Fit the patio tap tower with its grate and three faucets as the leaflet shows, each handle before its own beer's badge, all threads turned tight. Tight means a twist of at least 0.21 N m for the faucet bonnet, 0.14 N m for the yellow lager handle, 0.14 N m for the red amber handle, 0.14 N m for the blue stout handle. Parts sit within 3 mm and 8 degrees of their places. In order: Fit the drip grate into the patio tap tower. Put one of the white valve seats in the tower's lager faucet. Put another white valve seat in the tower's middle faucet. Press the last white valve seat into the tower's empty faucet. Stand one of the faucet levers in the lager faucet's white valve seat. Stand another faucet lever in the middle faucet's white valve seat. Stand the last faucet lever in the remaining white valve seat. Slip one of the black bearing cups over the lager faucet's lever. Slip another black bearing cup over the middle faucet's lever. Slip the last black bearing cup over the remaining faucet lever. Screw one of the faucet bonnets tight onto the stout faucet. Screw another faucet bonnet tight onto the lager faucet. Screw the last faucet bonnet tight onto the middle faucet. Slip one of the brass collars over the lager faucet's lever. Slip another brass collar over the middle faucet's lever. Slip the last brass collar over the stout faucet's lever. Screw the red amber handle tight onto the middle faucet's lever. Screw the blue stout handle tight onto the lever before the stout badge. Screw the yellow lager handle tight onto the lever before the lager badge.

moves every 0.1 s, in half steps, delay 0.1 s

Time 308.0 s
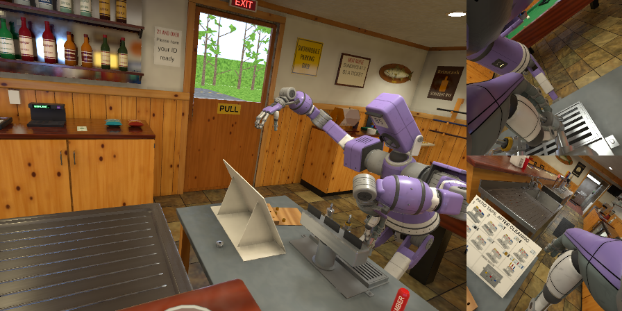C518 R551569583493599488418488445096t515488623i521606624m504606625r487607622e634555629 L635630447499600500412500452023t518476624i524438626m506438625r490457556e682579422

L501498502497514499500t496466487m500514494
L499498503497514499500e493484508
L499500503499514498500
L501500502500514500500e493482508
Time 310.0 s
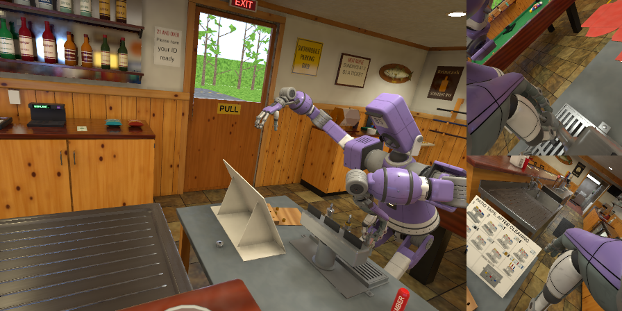C518 R551568583493599488418488445096t515488623i521606624m504606625r487607622e634555629 L635630447499600500401499488023t517475624i525438626m506438625r490457556e678571427

L501498502500510500500t494466487i496517493e497486506
L501498502497514499500e496482509
L502500504497514499500
L502498504497514499500
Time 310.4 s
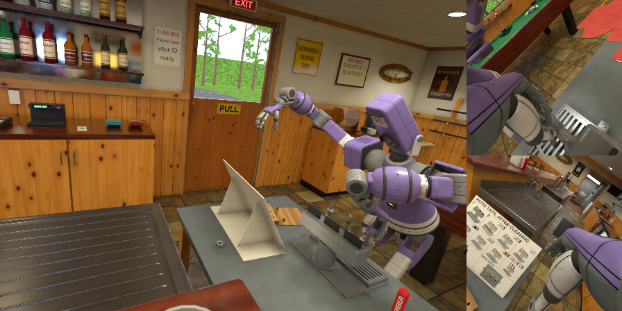C518 R551568583493599488418488445096t515488623i521606624m504606625r487607622e634555629 L635630447499600500400499493023t517475624i524438626m506438625r490457556e678569427

L501498502500514500500e496494505
L501498502499512498500
L501498502497510499500t493466486m500514494
hold
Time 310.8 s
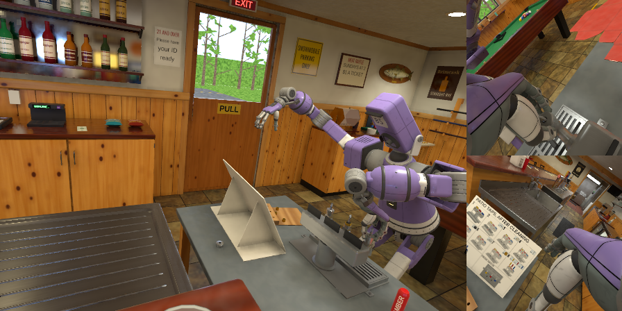C518 R551568583493599488418488445096t515488623i521606624m504606625r487607622e634555629 L635630447499600500400499500023t517476624i524438625m506438625r490457556e677568428

hold
L502498504498504501500t497475492i498513495m500511495
Lt497491498i499505499m500504499
Lt500501500i500499500m500499500
